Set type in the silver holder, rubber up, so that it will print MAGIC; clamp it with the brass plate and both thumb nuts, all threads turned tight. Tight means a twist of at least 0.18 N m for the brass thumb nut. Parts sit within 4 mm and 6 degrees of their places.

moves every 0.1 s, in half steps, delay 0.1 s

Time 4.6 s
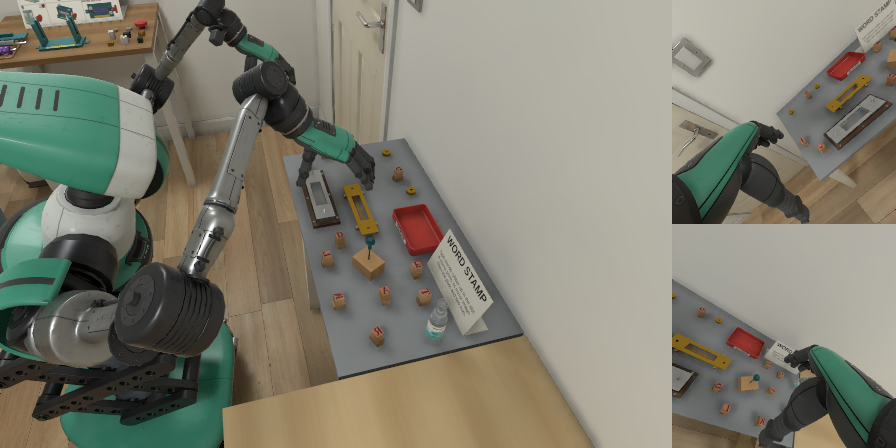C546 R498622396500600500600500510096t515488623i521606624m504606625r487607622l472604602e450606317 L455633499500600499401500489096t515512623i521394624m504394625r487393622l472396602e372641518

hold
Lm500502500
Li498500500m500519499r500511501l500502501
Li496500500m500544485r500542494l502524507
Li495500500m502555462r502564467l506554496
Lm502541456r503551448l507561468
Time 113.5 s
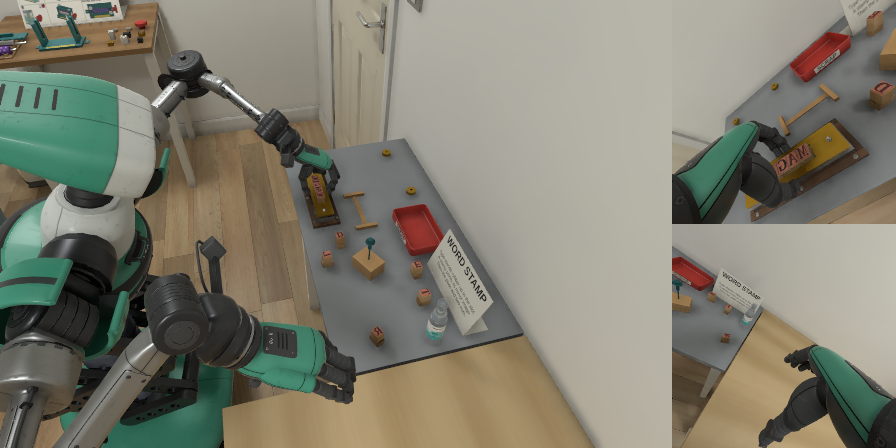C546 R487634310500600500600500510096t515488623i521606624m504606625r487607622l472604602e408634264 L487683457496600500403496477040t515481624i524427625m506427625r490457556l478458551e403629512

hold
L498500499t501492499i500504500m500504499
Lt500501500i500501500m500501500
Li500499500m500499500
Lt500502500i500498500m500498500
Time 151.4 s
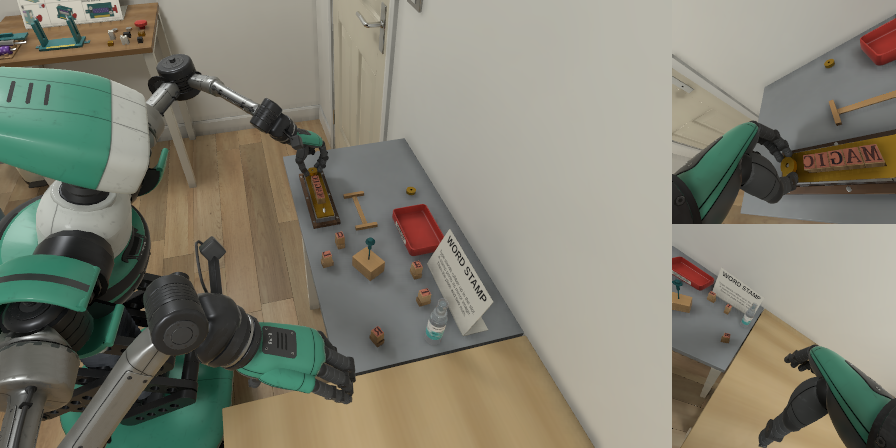C546 R487634310500600500600500510096t515488623i521606624m504606625r487607622l472604602e409636264 L483680475500600499431500428023t517473624i524436624m505434625r490460560l478460554e401631513

L498498499502460501500
L498500499501488503500e518488489
Lt500498500
hold
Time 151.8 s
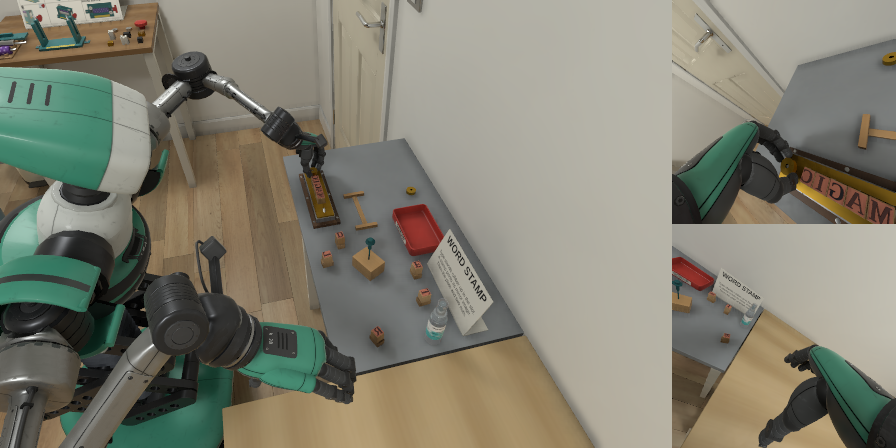C546 R487634310500600500600500510096t515488623i521606624m504606625r487607622l472604602e409636264 L482680475500600500452500412023t517473624i524436624m505434625r490460560l478460554e406629511

Lt501497500
Lt498501501i500497501m501503501r500500506l501501506
Lt499493498i499501500m501503499r500500505l501501505
L498500499500518500500t499487496i499505499m500505498r500499501l500500501
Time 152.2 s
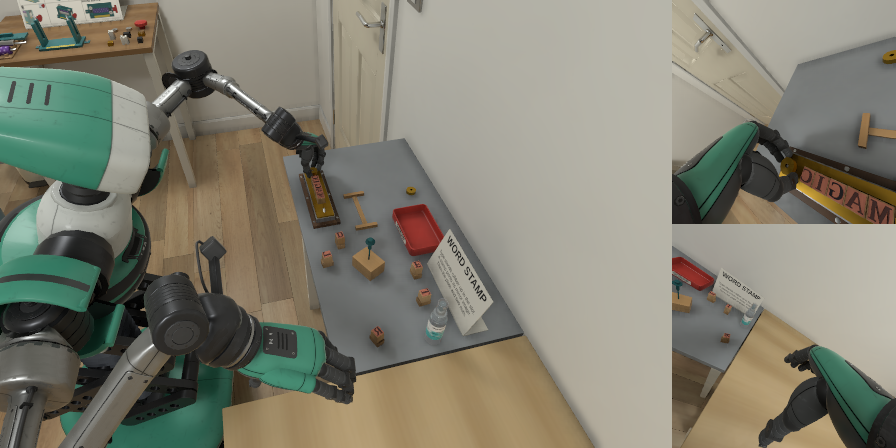C546 R487634310500600500600500510096t515488623i521606624m504606625r487607622l472604602e409636264 L482680475500600500452500412023t516472624i524435625m506436625r490460564l479461558e407629511

L498500499500554500500r500500497l500500497
L497498501500586500500t500488497m500505498r500500497
L499498502500604500500t500486496i499507498m500506498r500500497l501499498
L500498500498608499500t500483495i499508498m500508497r500500497l501499498
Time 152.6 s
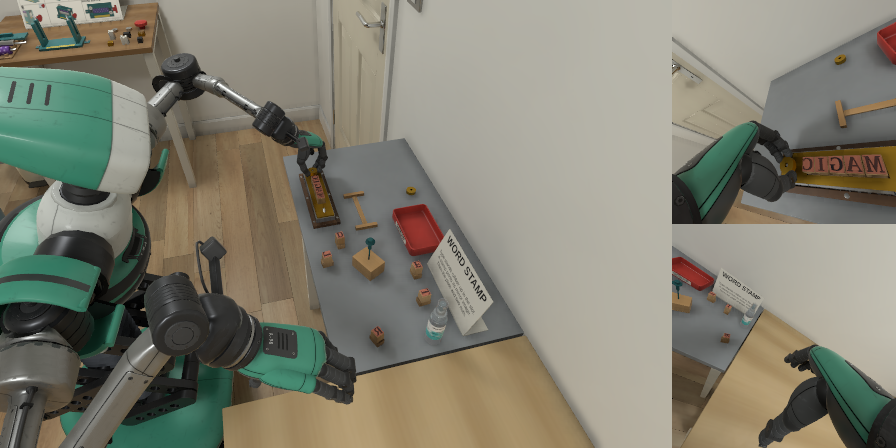C546 R487634310500600500600500510096t515488623i521606624m504606625r487607622l472604602e409636264 L482681475499600501413499450019t517470624i524436625m506436624r490460561l479460555e393634516

L500498500498608499500t500480493i499509497m500508496l500499498
L500498500499604497500t501478492i498511497m500510496r500499497l500500498
L500498500499600497500l500500498
L500496500499584497500t500484495i499508498m500507498r500500499
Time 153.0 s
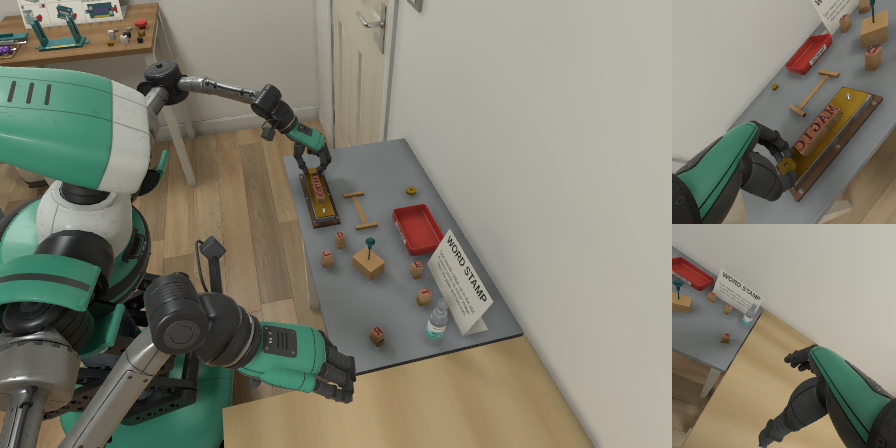C546 R487634310500600500600500510096t515488623i521606624m504606625r487607622l472604602e409636264 L482681475499600501403499525018t517469624i523437625m506436624r491459558l479460553e382638518

L501496498498548499500t500496499i500502499m500502499r500501501l500500501
L501498498498504499500t500501500i501499500m500499500
L501498498498456499500t500501500i500498500m500498500
L500498500500420500500
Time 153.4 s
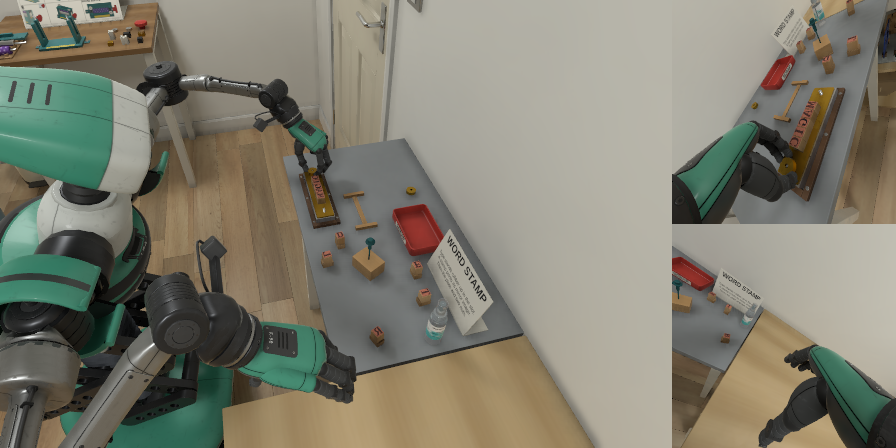C546 R487634310500600500600500510096t515488623i521606624m504606625r487607622l472604602e409636264 L482680475500600500405499531022t516472624i524436625m506435624r491460559l479460553e382638518

L500500500500404500500e520488498
L500500500501398498500
L500498500503392499500e567470489
L500500500502388501500
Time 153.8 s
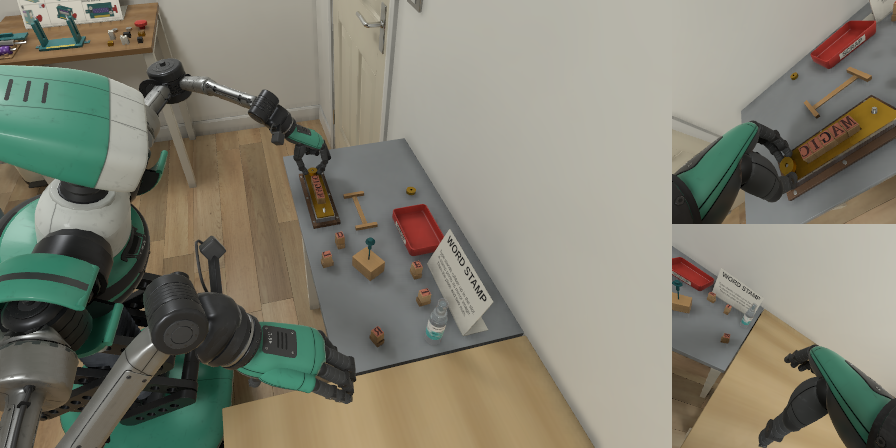C546 R487634310500600500600500510096t515488623i521606624m504606625r487607622l472604602e409635264 L482681475500600499409499459023t516471624i524434625m506434625r491460559l479460554e390635516

L502498501502392501500m500501499e596460472
L502498501502406501500t499498500i500502500m501501500r499500507l500501506
L499498502504444499500t499495499
L497498501502486501500t501483495i499507498m500506498r500499504l500501503
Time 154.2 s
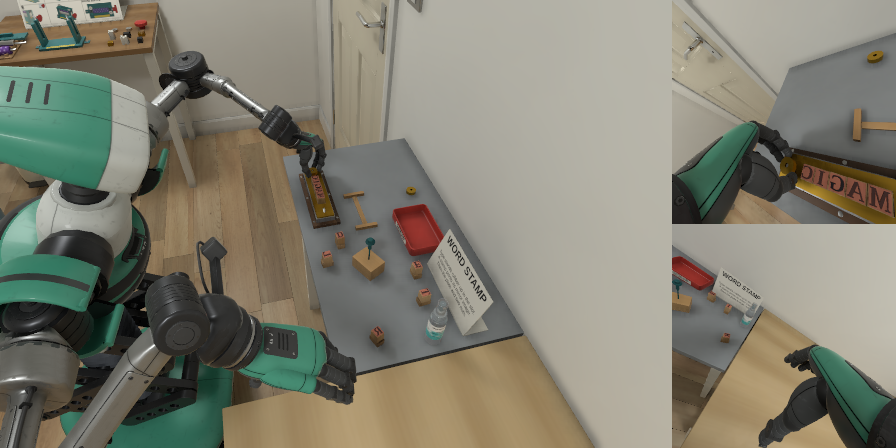C546 R487634310500600500600500510096t515488623i521606624m504606625r487607622l472604602e409636264 L482680475500600500450500413022t515471624i524436625m507434625r490460564l478461558e406629511

L497500501502534501500t503473490i498512496m499512495r500499498l501500498
L499500502500572500500t503472489i498513495m499513495
L499498502500598500500t502474490r500500497l501499497
L499498502500608500500t502475490i498512496m500511496r500500497
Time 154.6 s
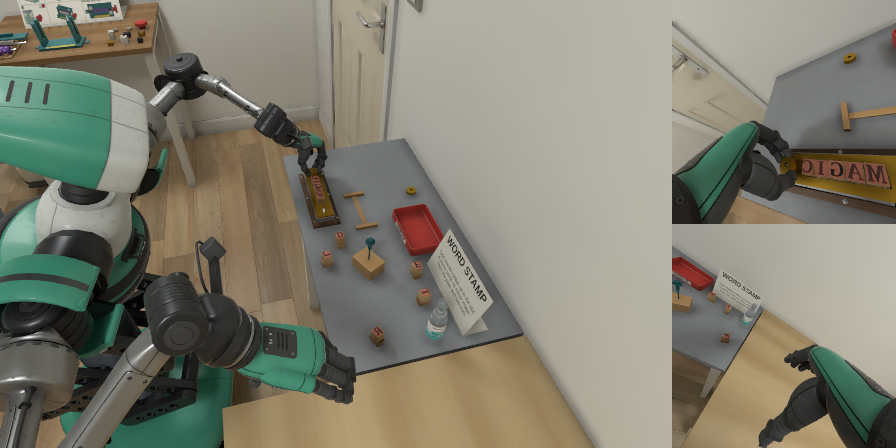C546 R487634310500600500600500510096t515488623i521606624m504606625r487607622l472604602e409636264 L482681475499600500418499443017t516468624i524437625m506436624r490460562l479460556e395633515

L500498500501610498500t501476491m500510496l500500498
L500498500501606498500t501479492i498510497m500509497r500500497l500500498
L500498500499602497500t501480493i499509497m500508497l500500498
L500498500499596497500t501484495i499508498m500507498
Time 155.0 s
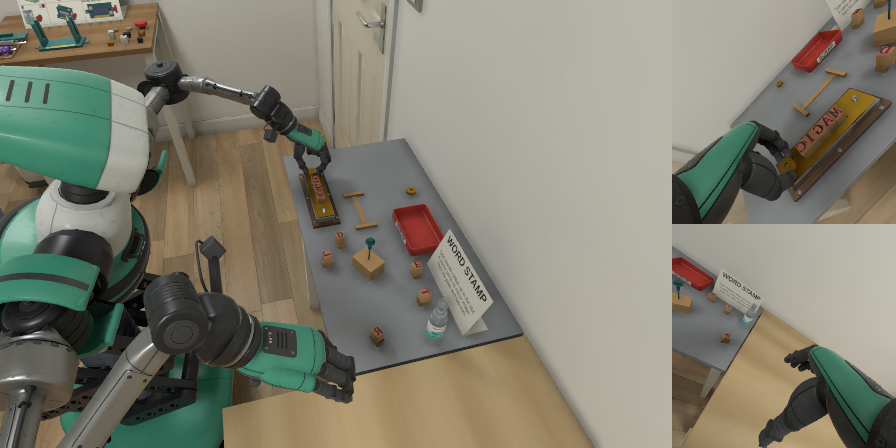C546 R487634310500600500600500510096t515488623i521606624m504606625r487607622l472604602e409636264 L482681475499600501402499518018t516469624i523437625m506436624r490460559l479460553e383638518

L502498501499562497500t500493498i500503499m500503499r500499500
Lt500501500i499500500m500500499r500500501l500500501
L501498498500474500500i500499500m500499500
L500498500500432500500t500501500i500498500m500498500
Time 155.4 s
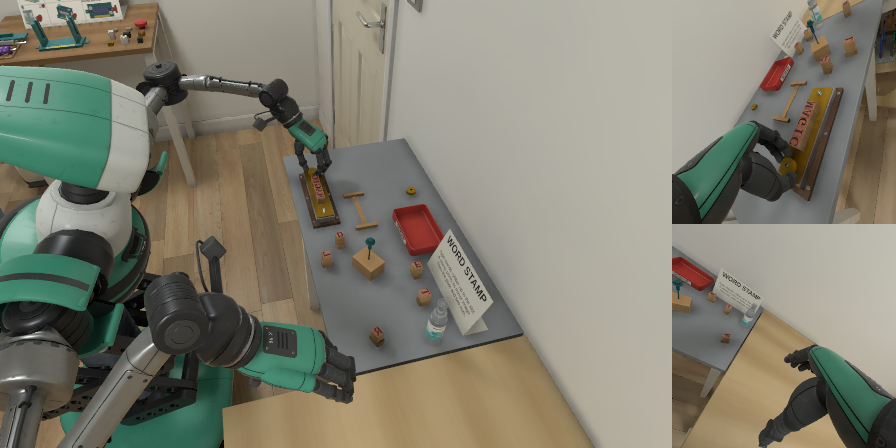C546 R487634310500600500600500510096t515488623i521606624m504606625r487607622l472604602e409636264 L482680475500600500407499536021t516472624i523436625m506435624r490460559l478460554e382638518

L498500499500408500500i500498500
L500500500500400500500m500499500e532484498
L500500500500394500500
L500498500503388499500e581464485
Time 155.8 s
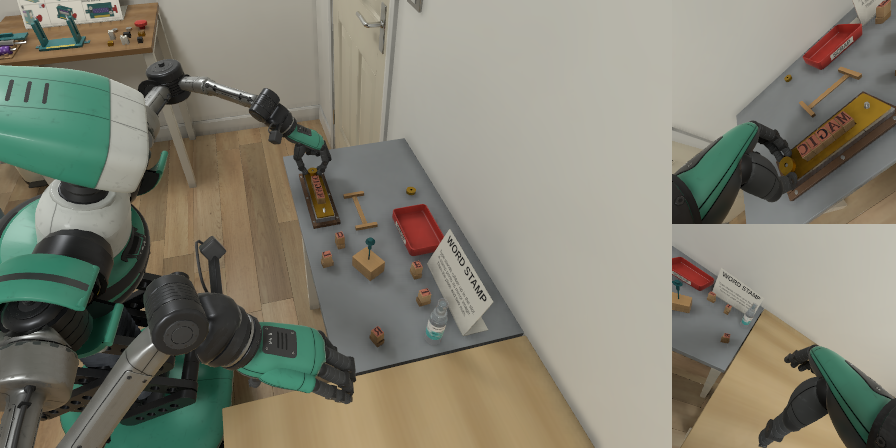C546 R487634310500600500600500510096t515488623i521606624m504606625r487607622l472604602e409635264 L482680475499600499406499467023t516472624i523434625m506434624r490460559l478460554e388636517

L500500500503390499500i500501500m500501500
L501496503504398499500t499500500i500498501m500499501r500500503l500501502
L502496501504428501500t499499500i500499500r500500507l500501506e571474471
L500498500502466501500t500489498i500504499m500503499r500500505l501501504
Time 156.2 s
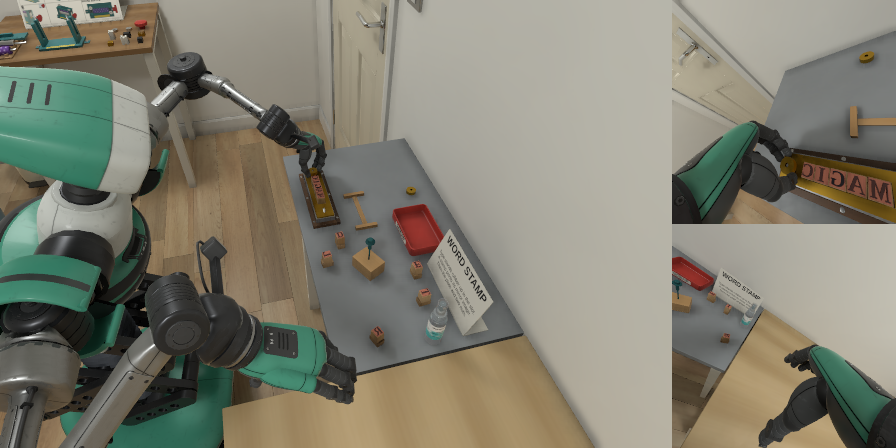C546 R487634310500600500600500510096t515488623i521606624m504606625r487607622l472604602e409636264 L482681475500600500448500414025t515472624i523433625m506433625r490460562l478461556e405629511

L499498502502514501500t502478493i499511497m500510496r500499500l501499500
L499498502502560501500t503470488i498514496m500514494r500500497l501499497
L499498502500590500500
L499498502501606498500r500500497l500500498
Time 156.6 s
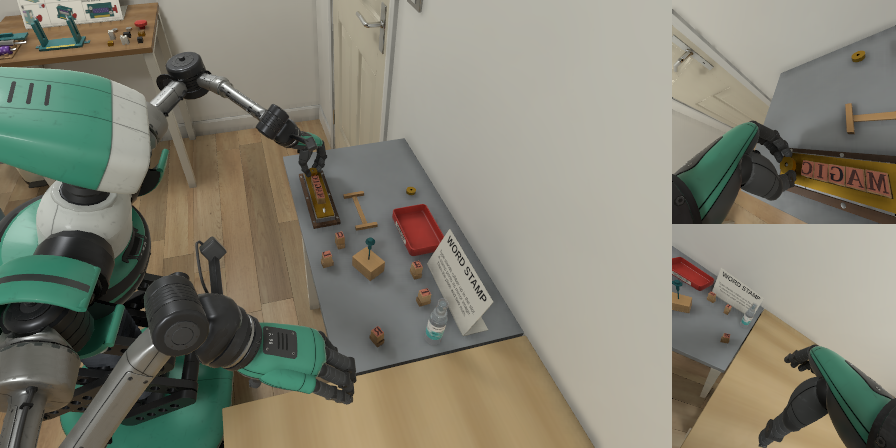C546 R487634310500600500600500510096t515488623i521606624m504606625r487607622l472604602e409636264 L482681475499600500423499437018t516468624i523436625m506435624r491460562l479460556e397632515

L499498502501610498500t502474490m500511496l500500498
L500498500499608497500t502475490r499500497l500500498
L502498501499604497500t502478492i499511497m500510497r499500497l500499498
L502498501499600497500t502480493i499509498m500509497l500499498
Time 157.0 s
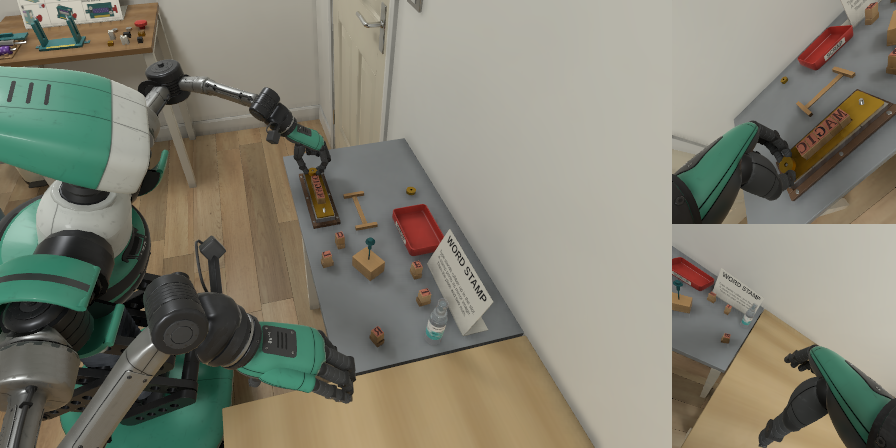C546 R487634310500600500600500510096t515488623i521606624m504606625r487607622l472604602e409636264 L482681475499600501401499510018t515468624i523436625m506435624r490460559l479460553e383638518

L502496501499578497500t501488497i500505499m500505499r500500499l500500499
L503498499499538497500t500499500i499500500m500501500r500500501l500501501
L501498498500492500500t500500499i499499500m500499500
L500498500500448500500t500500499i499498499m500498499
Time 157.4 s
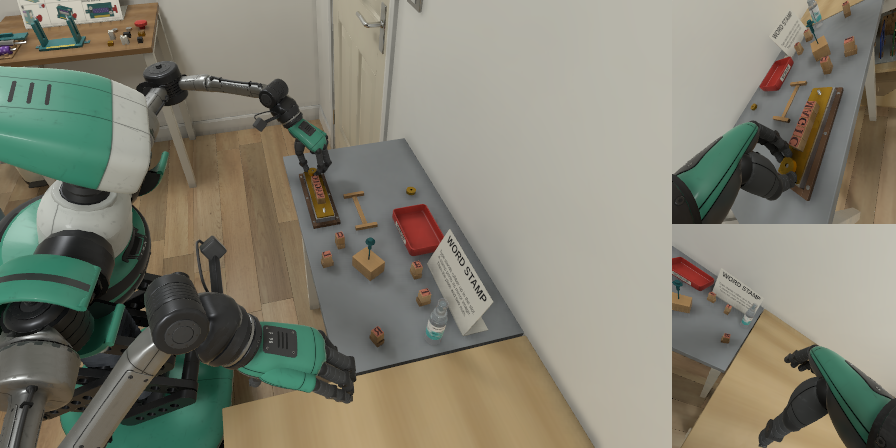C546 R487634310500600500600500510096t515488623i521606624m504606625r487607622l472604602e409636264 L482680475500600501408500540021t515471624i523435625m506435625r490460559l478460553e383638518

L500500500500416500500i500498499m500498499
L500500500500402500500i500498500e524486498
L501500498500396500500t500499500
L500498500503390499500m500501500e572468489
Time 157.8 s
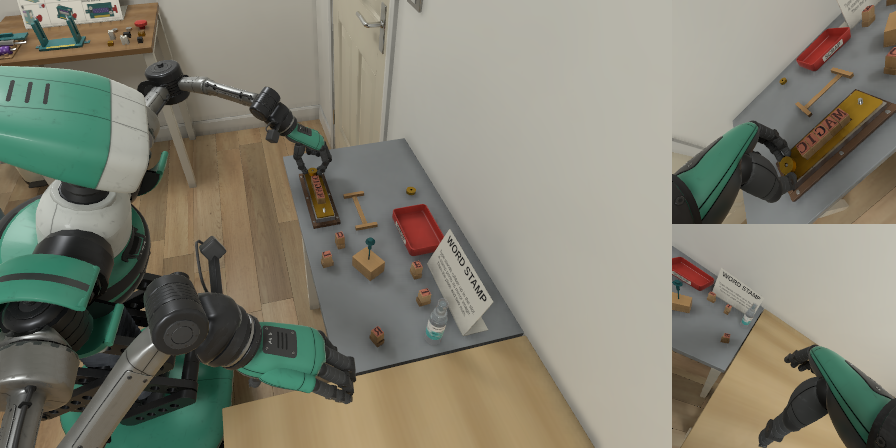C546 R487634310500600500600500510096t515488623i521606624m504606625r487607622l472604602e409635264 L482680475499600499403499475024t515471624i523433625m506433624r490460559l478460554e387636517

L500500500503388499500i500502500
L502496501503394499500i500503500e594460471
L502498501503412499500t500498500i501501500m500501501r500500507l501501506
L499496502504450499500t500499500i501499500m500499501
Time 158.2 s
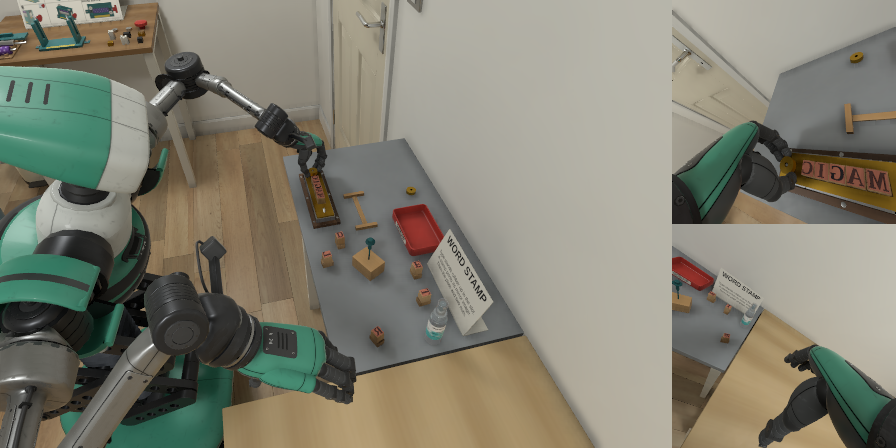C546 R487635310500600500600500510096t515488623i521606624m504606625r487607622l472604602e409636264 L482681475500600499446500416023t514472624i523434625m506434624r490460561l478461555e404629512

L500498500502496501500t502486497i500504499m500504499r500500504l501500503
L499498502500544500500t503475491i499510497m499510496r500499498l500499498
L499498502500578500500t504471488i498513496m499513494r500500497l501500497
L499498502500600500500t502473489m499511495r500500497l501500497
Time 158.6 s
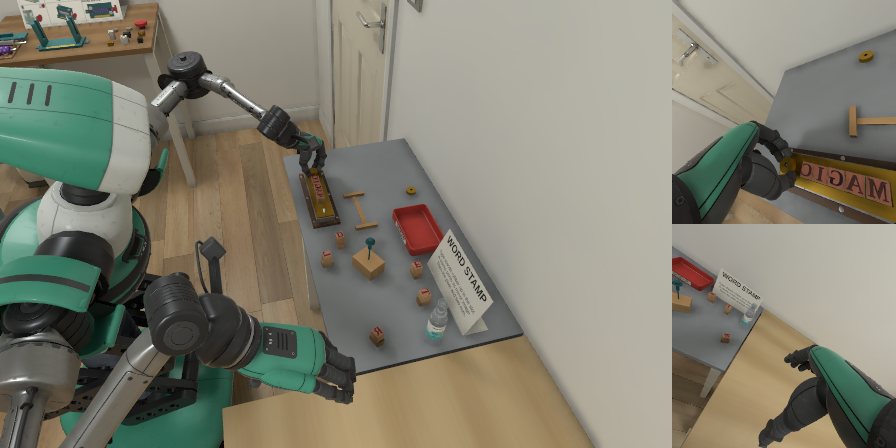C546 R487634310500600500600500510096t515488623i521606624m504606625r487607622l472604602e409636264 L482681475499600500427499431018t517468624i523436624m506436624r490459563l479461557e399632514

L501498503501610498500i498513496m500511495r500500497l501499498
L501498503501608498500m500511496l500500498
L500498500499604497500t500475491i499512497m501510497r500500497l500500498
L502498501499600497500t499477491i499511497m501509497r500499497l500500498
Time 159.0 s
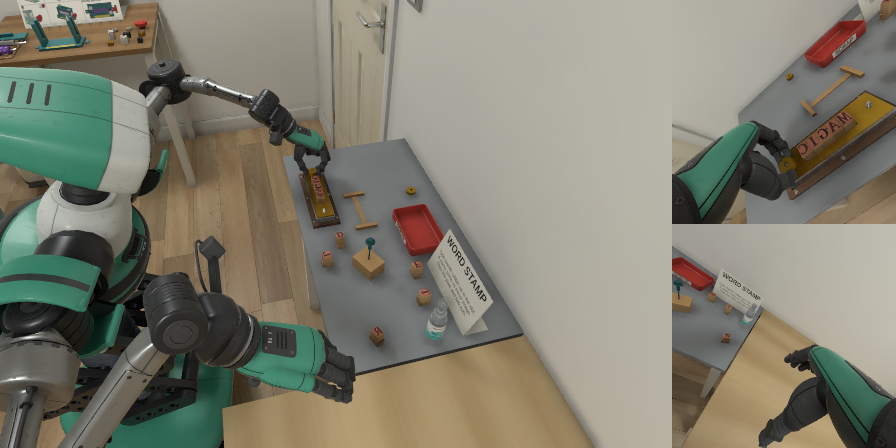C546 R487634310500600500600500510096t515488623i521606624m504606625r487607622l472604602e409636264 L482681475499600501400499503017t517468624i523436625m505436624r490460560l479461554e383638518

L502496501499590497500t499483494i499508498m500507498r500500498
L503496499499556497500t500494498i499502499m499503499r500500501l500500501
L503498499498514499500t501500500i499499500m499500500
L501498498500464500500t501500500i500498500m500498500
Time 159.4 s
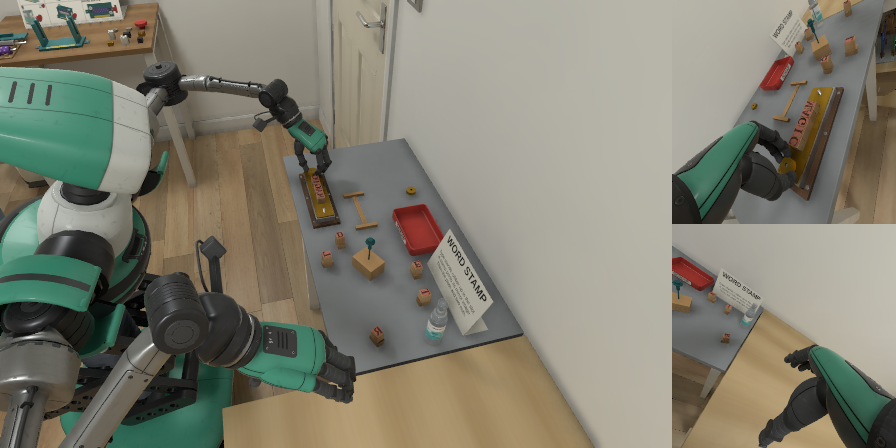C546 R487634310500600500600500510096t515488623i521606624m504606625r487607622l472604602e409636264 L482681475500600500410500543020t516471624i523436625m505436625r490460559l479460554e383638518

L500498500500426500500t501500500i500498500
L500500500500406500500e515488499
L500500500500398500500t500499499i500499500
L501498498503392499500e562470492
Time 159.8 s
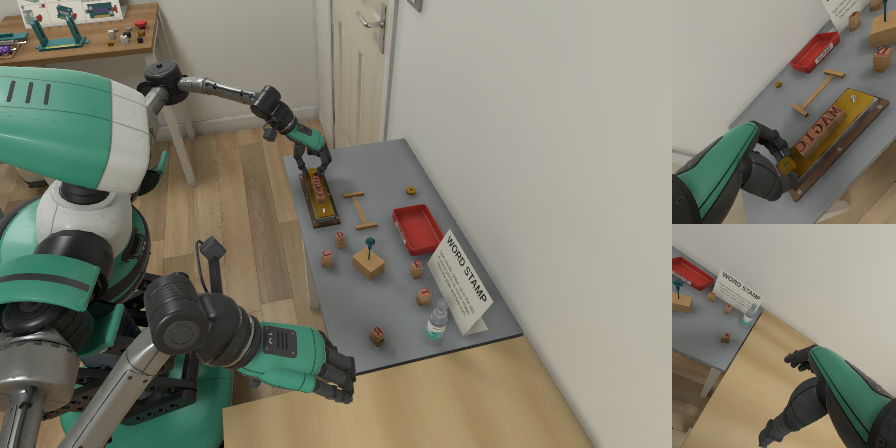C546 R487634310500600500600500510096t515488623i521606624m504606625r487607622l472604602e409635264 L482681475499600499402499482023t517471624i523434625m505434625r490459560l479460554e385637517

Re504506501 L500500500503388499500t500498499i500501500m500501499
L502498501503392499500t500499500e594458473
L502500501502400501500
L500494500503434499500
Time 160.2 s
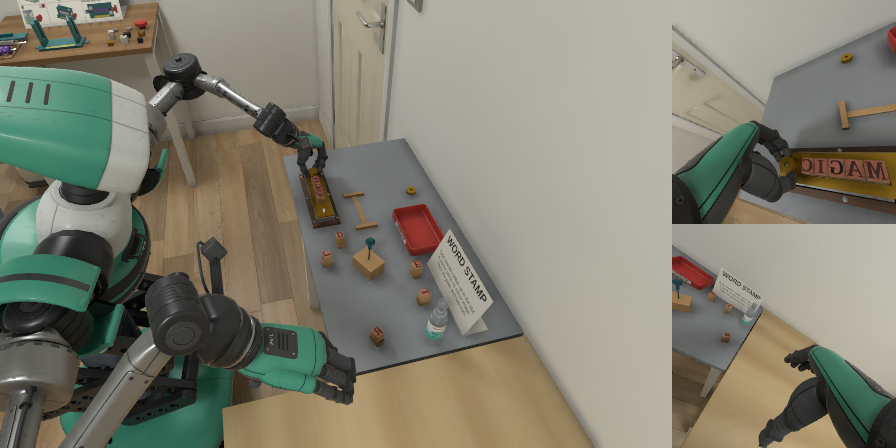C546 R487634310500600500600500510096t515488623i521606624m504606625r487607622l472604602e409635264 L482681475500600499442499419022t516472624i523434625m505435624r490459560l479460554e403629512

L498498499503472499500i500501500
L499498502
Li500502500
Lt499501500i501498500m501499501r500500506l500500505
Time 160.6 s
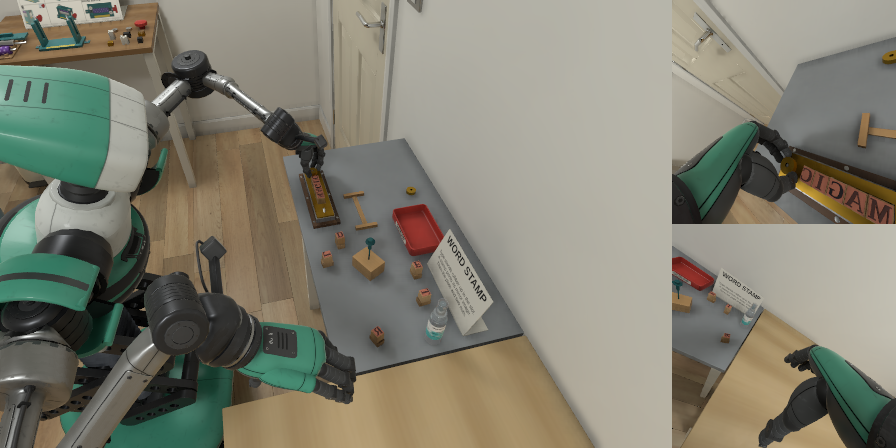C546 R487634310500600500600500510096t515488623i521606624m504606625r487607622l472604602e409635264 L482681475501600500452500412022t516471624i523435625m505435624r490459560l479460554e406629511

Lm501502501
L497498501499504502500t499501500m501502501
L497498501499532502500t499497499i500501500m500499500
L500500500500568500500t501486496i499507499m500504498r500500498l501500499
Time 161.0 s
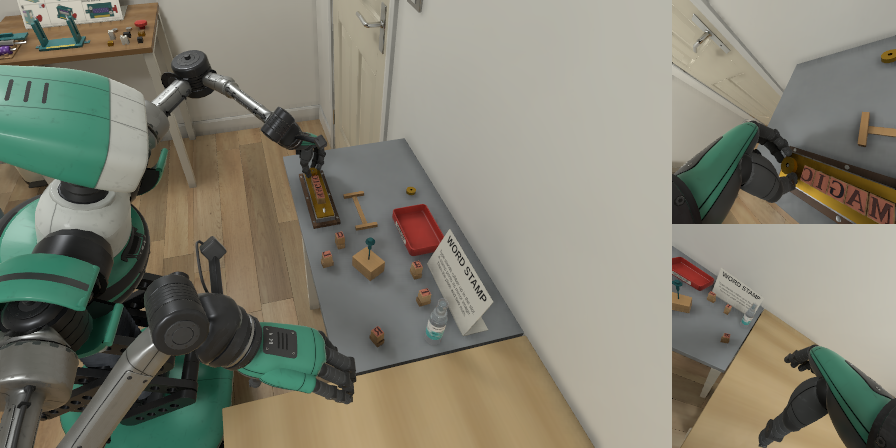C546 R487634310500600500600500510096t515488623i521606624m504606625r487607622l472604602e409635264 L482680475499600500444500417023t516472624i524433625m506435625r490459566l478461559e404629512

L500500500501594498500t502478493i498511497m500508496r500500497l501500497
L497498501500606500500t502476492i498511497m500511496
L499498502500608500500t501475490i498512496m499512495r500500497l501500497
L500498500499606497500t501474490i498513496m499513495r500500497
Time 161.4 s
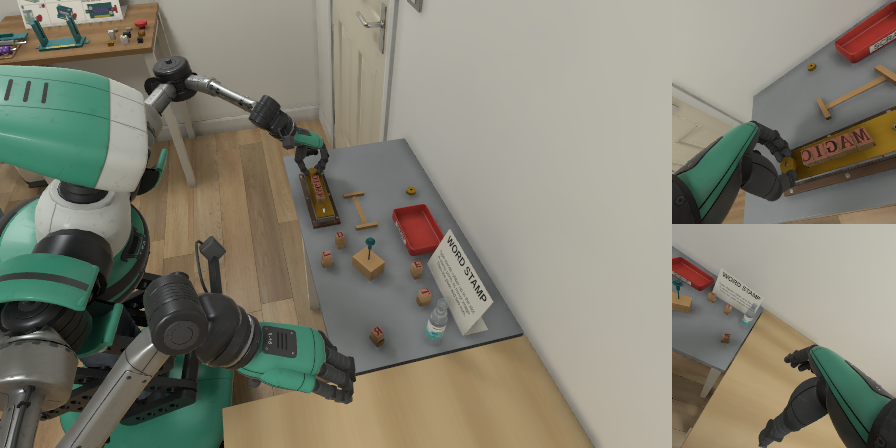C546 R487634310500600500600500510096t515488623i521606624m504606625r487607622l472604602e409635264 L482681475498600501403499476018t517468623i523436625m506435624r490460562l479460556e387636517

L500498500499602497500l500500498
L499498502498598499500t500477491i499511496m500511495r500500498
L502496501496570499500t500489497i500505499m500505498r500500499
L502498501497530497500t500500499i500499500m501500500r500500501l500500501
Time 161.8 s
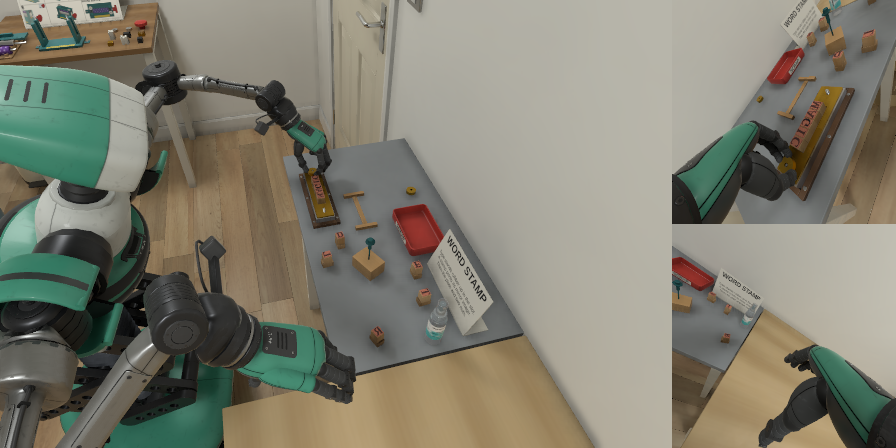C546 R487634310500600500600500510096t515488623i521606624m504606625r487607622l472604602e409635264 L482681475499600501409499541018t517469624i524437624m505436624r490460560l479460554e382638518

L500498500499484497500t500501500m500499500
L500498500500440500500i499498500m500498500
L501500498499412502500
L501500498500402500500l501500500
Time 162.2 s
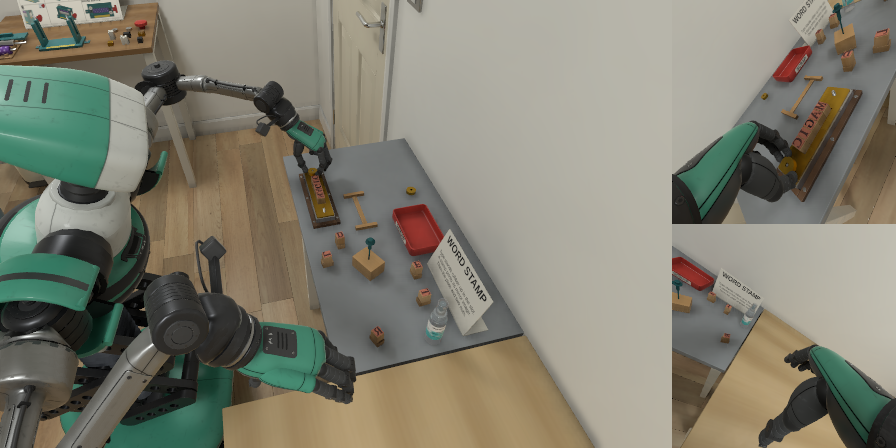C546 R487634310500600500600500510096t515488623i521606624m504606625r487607622l472604602e409635264 L482681475499600500400499508022t517471624i523434625m506434624r490460561l479460555e383638518

L500500500500396500500e553478495
L500498500500390500500t500498499m500501500
L502498501502390501500i500501500e593458477
Re504506501 L500500500502396501500
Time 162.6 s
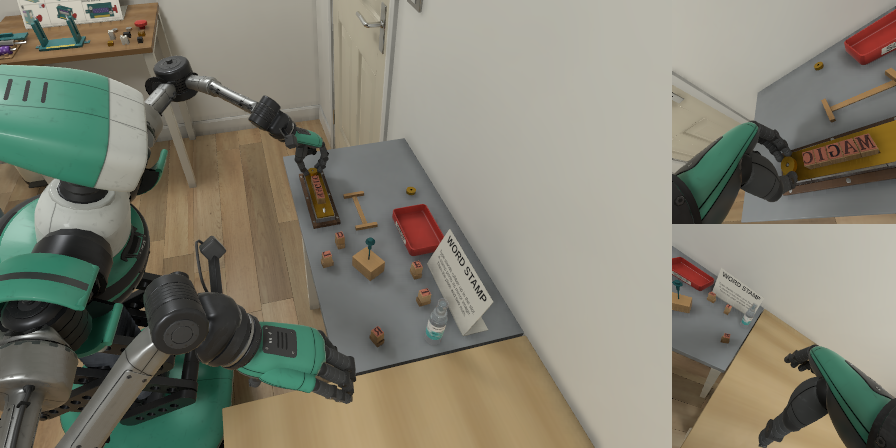C546 R487634310500600500600500510096t515488623i521606624m504606625r487607622l472604602e409635264 L482681475500600499424499435022t516471623i523434625m505434624r491460561l479460555e396632515

L500498500504420501500t499503501i501498501m501503501r500500505l500501504e578472470
L500500500503460503500t499494499i500502500m501502500r500500504
L500498500502506501500t501482495i499509498m500507497r499499501l500500501
L497498501500552500500t502475491i499512496m499510495r500500497l500500497
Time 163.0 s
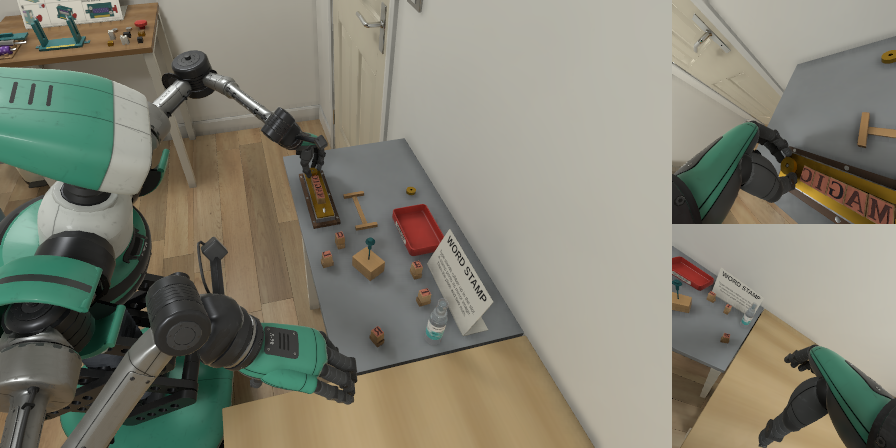C546 R487634310500600500600500510096t515488623i521606624m504606625r487607622l472604602e409636264 L482681475500600500448500415020t515470624i523436625m506436625r490460565l479461559e405629512

L497498501499586502500t502480493i499508497m500508496r500500497l501500497
L499498502500604500500t501480493i499509497m500509497r500500497l501499497
L500498500500610500500t501478492i498511497m500510496r500500497
L500498500500608500500t501476491l500500498
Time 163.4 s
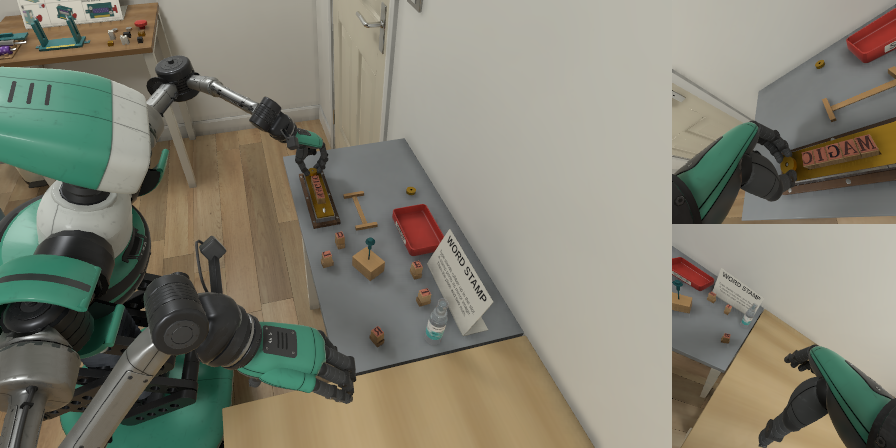C546 R487634310500600500600500510096t515488623i521606624m504606625r487607622l472604602e409636264 L482681475499600501405499468018t517468623i523436625m506436624r490460561l479460555e388636517

L500498500499604497500i498513496m500512495r500500497l500500498
L500498500499600497500t500478492i499512496m500511496l500500498
L501498498499586497500t500485496i499508498m500507498
L501498498498548499500t500496499i500501500m500502500r500500501l500500501
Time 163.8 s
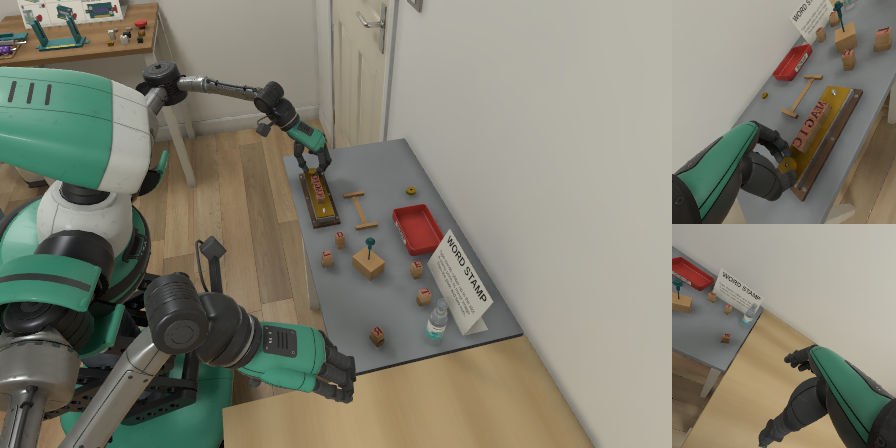C546 R487634310500600500600500510096t515488623i521606624m504606625r487607622l472604602e409636264 L482681475500600501408499538018t516469624i524437625m506437625r491460558l479460552e382638518

L501498498498504499500t501500500i500499500m500499500
L498498499500456500500t501500499i500498500m500498499
L498500499500420500500t500500499i500498500m500498499r500500501
L500500500500402500500e520488498
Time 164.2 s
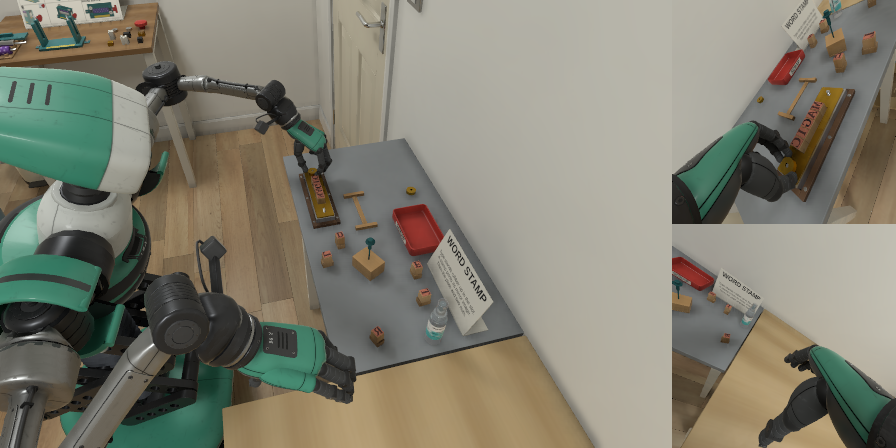C546 R487634310500600500600500510096t515488623i521606624m504606625r487607622l472604602e409636264 L482681475499600500401499515022t517471624i524434625m506434624r491460559l479460554e382639518

L502498501502396501500
Re498500499 L502498501503392499500e567466489
L500500500503390499500i500501500
L502498501503394499500m500501500e592460472
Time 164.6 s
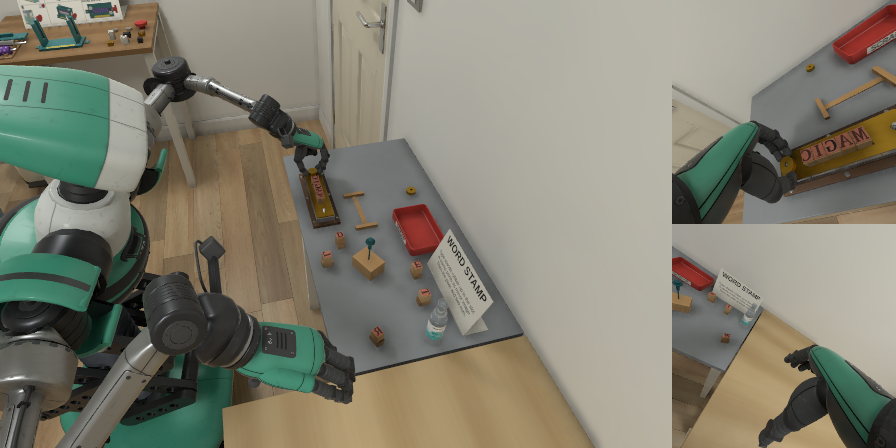C546 R487634310500600500600500510096t515488623i521606624m504606625r487607622l472604602e409636264 L482680475500600499419499442023t516471623i524434625m506434624r491460560l479460554e394633515

L500500500502406501500t499501501m500500501r499500506l500501506
L499498502504442501500t499503501i500499500m500498501
L499498502502486501500t500491498i499505499m500503499r500500504l500500503
L499498502502534501500t501478493i499511497m500510496r500499498l500499498
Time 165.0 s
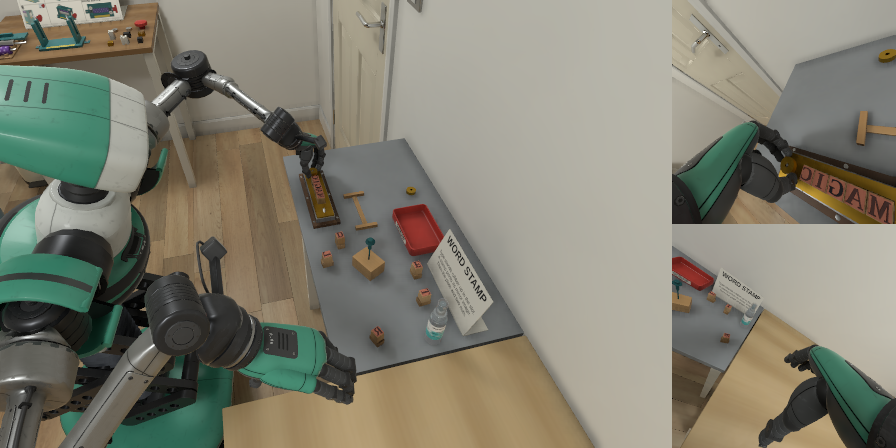C546 R487634310500600500600500510096t515488623i521606624m504606625r487607622l472604602e409636264 L482681475500600500450500413023t516472624i523435625m506433625r490460565l478461559e406629511

L497498501500572500500t503471489i498515496m500514495r500500497l501499497
L499498502501598498500m500511496r500500497
L499498502501608498500t502473489i498515495m500512495r500500497l501499498
L500498500501608498500t502474490i498514495m500511496l500500498
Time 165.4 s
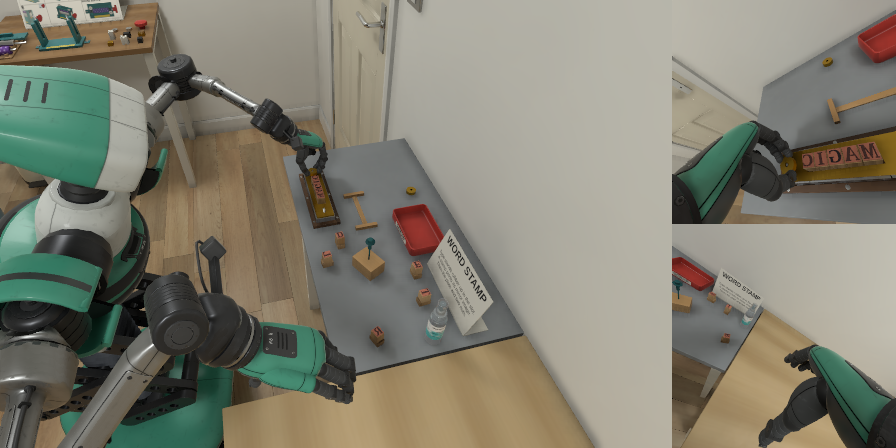C546 R487634310500600500600500510096t515488623i521606624m504606625r487607622l472604602e409636264 L482681475499600500408499461018t516468623i524436625m506436624r490460562l479460556e390635516

L500498500498606499500t501478492i498512496m500510497r500500497l500500498
L500498500498602499500t501480493i498511496m500509497r500499497l500500498
L498498499499596497500t500484495i499509498m500507498r500500498
L499496497499564497500t499493498i500504499m500503499r500500501l501500500
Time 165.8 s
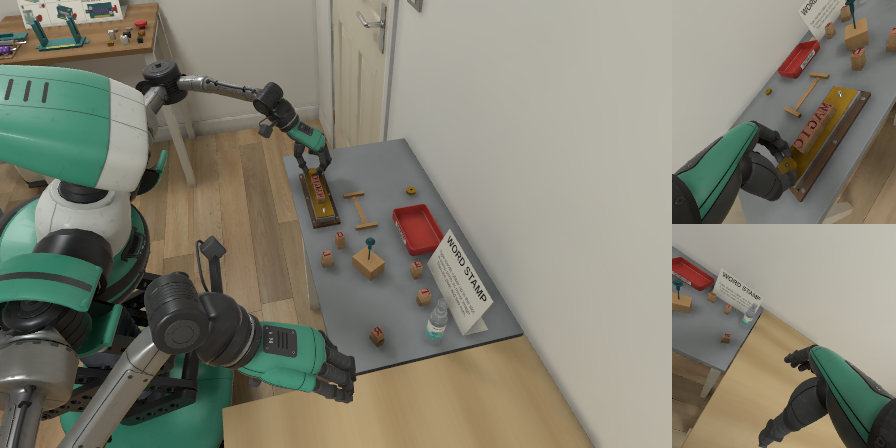C546 R487634310500600500600500510096t515488623i521606624m504606625r487607622l472604602e409636264 L482681475499600501406499534018t518469624i523436625m506437624r490459558l479460553e382638518

L501498498t498500500i501500500m500499500l500500501
L500498500500474500500t498501500i500498500m500499500
L499500502500432500500t498501499i500497500m500498499l500500501
L499500502500408500500i499497500
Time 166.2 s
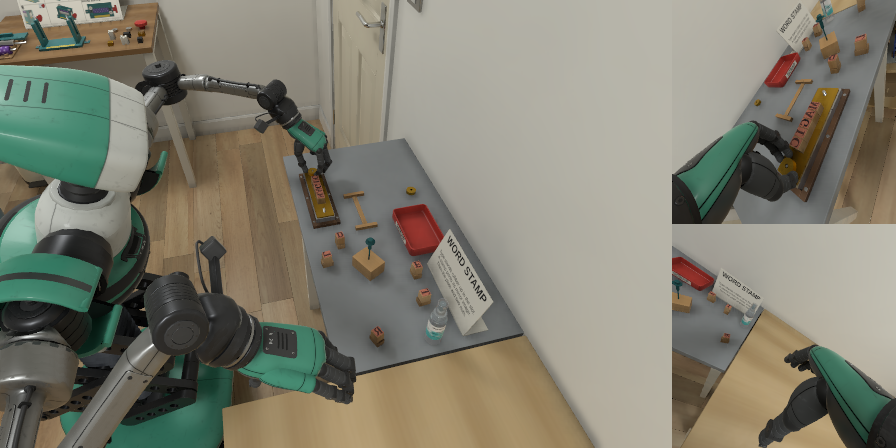C546 R487634310500600500600500510096t515488623i521606624m504606625r487607622l472604602e409636264 L482681475499600500402499522022t517471624i524435625m506434625r490460560l478460554e382638518

L500500500500400500500
Re501500498 L501500498502394501500i500499500m500499500e558472492
L500498500502390501500
L500496500503392499500t499500501i500501500m500499501r500500506l500501505e593456477
